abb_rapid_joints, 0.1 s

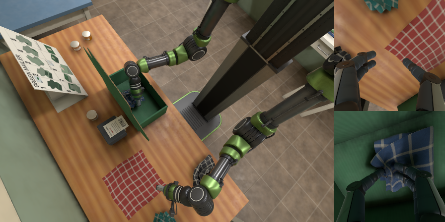R joints 16 1 87 42 -86 79, 495 -258 25, 14 0 -99, -17 -98 -2, 22, tips 0 -21 146, 12 19 147, -12 19 146. L joints 9 17 82 36 -75 117, 631 246 122, 9 0 -100, 64 -77 6, 59, tips 0 39 146, 12 -37 147, -12 -37 147. Torso joints 708. Base. Camera 646 90 934, -28 -19 -94, -79 60 12
T_ROB_R: MoveAbsJ [16.0,0.9,87.0,41.9,-86.4,79.0], vmax, fine, tool0;
T_ROB_R: g_MoveTo 22.0;
T_ROB_R: Set_thumb [0.0,-20.6,145.5];
T_ROB_R: Set_index [11.5,18.6,146.7];
T_ROB_R: Set_middle [-11.5,18.5,146.5];
T_ROB_L: MoveAbsJ [9.4,17.1,82.3,35.9,-74.6,116.8], vmax, fine, tool0;
T_ROB_L: g_MoveTo 59.0;
T_ROB_L: Set_thumb [0.0,38.8,145.9];
T_ROB_L: Set_index [11.5,-37.2,147.0];
T_ROB_L: Set_middle [-11.5,-37.5,146.8];
Set_torso [708.3];
Set_base [0.0,0.0,0.0];

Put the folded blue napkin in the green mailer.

T_ROB_R: MoveAbsJ [15.6,0.9,87.0,42.0,-86.1,79.3], vmax, fine, tool0;
T_ROB_R: g_MoveTo 29.0;
T_ROB_R: Set_thumb [0.0,-24.6,145.5];
T_ROB_R: Set_index [11.5,23.1,146.7];
T_ROB_R: Set_middle [-11.5,23.1,146.4];
T_ROB_L: g_MoveTo 59.6;
T_ROB_L: Set_thumb [0.0,39.1,145.9];
T_ROB_L: Set_index [11.5,-37.5,147.1];
T_ROB_L: Set_middle [-11.5,-37.9,146.9];
Set_base [0.1,-0.3,0.0];
